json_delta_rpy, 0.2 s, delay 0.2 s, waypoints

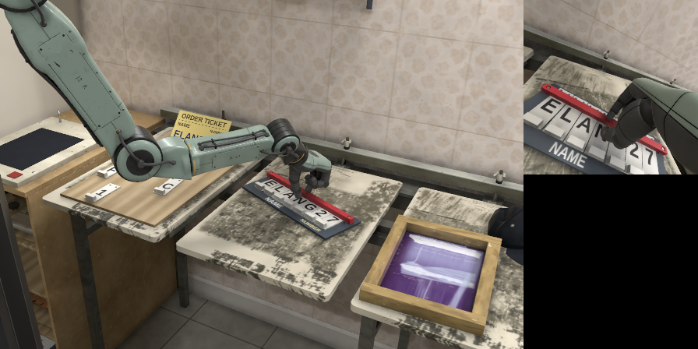R 639 241 44, -2 18 -98, 87 48 7, 8, tips 20 36 148, 21 72 148, 8 53 89, -13 49 80. Base. Camera 294 -1088 800, 15 87 -46, 99 -16 1

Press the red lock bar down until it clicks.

{"arm": {"position": {"x": -6.2, "y": -1.8, "z": 9.0}, "rotation": {"roll": -0.9, "pitch": 1.7, "yaw": -0.1}, "grip": 0.16, "thumb": {"thumb_x": -1.0, "thumb_y": -3.9, "thumb_z": 0.0}, "index": {"index_x": -3.4, "index_y": 17.7, "index_z": 3.0}, "middle": {"middle_x": 0.0, "middle_y": -0.2, "middle_z": -0.3}, "ring": {"ring_x": 0.0, "ring_y": 0.0, "ring_z": -0.3}}, "base": {"forward": -0.1, "left": 0.0, "turn_left": -0.1}}
